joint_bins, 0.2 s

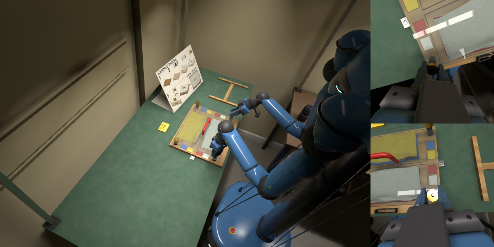R joints 22 -18 117 21 -69 -37, 436 -277 66, 58 13 -80, 22 -97 0, 28. L joints -27 -2 109 0 -107 4, 385 63 61, 0 0 -100, -38 -93 0, 28. Torso joints 747. Base. Camera 265 770 1069, 28 -59 -75, -85 -52 9

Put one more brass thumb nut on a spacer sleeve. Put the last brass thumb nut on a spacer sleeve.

128 128 126 128 130 128 0 128 128 126 128 130 128 0 128 128 128 128
